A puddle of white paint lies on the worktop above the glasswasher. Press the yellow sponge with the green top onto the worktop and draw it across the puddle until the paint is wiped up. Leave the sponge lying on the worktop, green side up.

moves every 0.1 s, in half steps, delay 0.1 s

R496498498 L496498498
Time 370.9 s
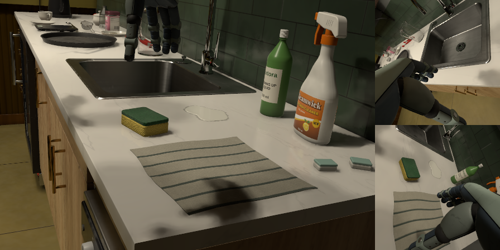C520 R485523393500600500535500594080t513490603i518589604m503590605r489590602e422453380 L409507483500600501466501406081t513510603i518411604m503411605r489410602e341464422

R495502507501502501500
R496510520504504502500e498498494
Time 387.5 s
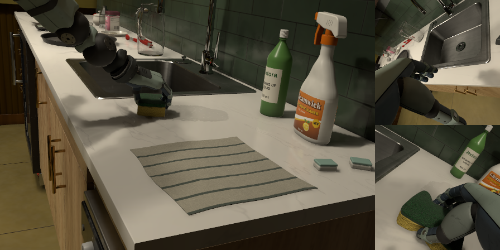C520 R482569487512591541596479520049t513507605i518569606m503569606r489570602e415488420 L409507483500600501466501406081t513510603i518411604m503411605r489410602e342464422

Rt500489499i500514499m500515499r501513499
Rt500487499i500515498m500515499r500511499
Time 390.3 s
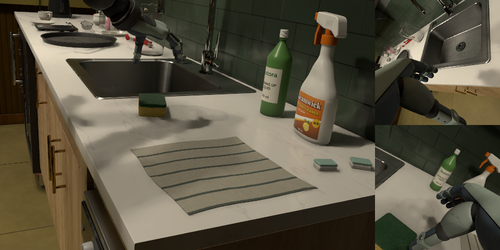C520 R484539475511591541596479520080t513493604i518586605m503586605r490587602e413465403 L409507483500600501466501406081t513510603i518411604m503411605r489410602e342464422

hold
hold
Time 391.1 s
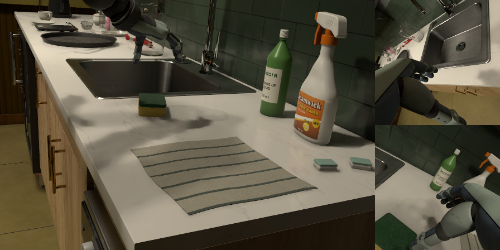C520 R484539475511591541596479520080t513493604i518586605m503586605r490587602e413465403 L409507483500600501466501406081t513510603i518411604m503411605r489410602e342464422

hold
hold
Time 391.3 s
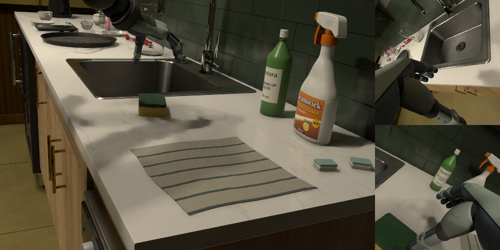C520 R484539475511591541596479520080t513493604i518586605m503586605r490587602e413465403 L409507483500600501466501406081t513510603i518411604m503411605r489410602e342464422

hold
hold
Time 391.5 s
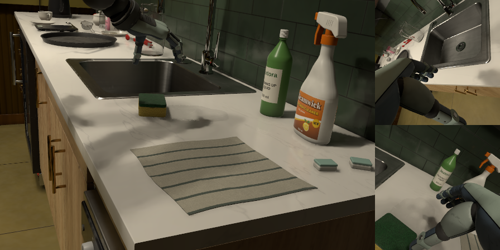C520 R484539475511591541596479520080t513493604i518586605m503586605r490587602e413465403 L409507483500600501466501406081t513510603i518411604m503411605r489410602e342464422

done
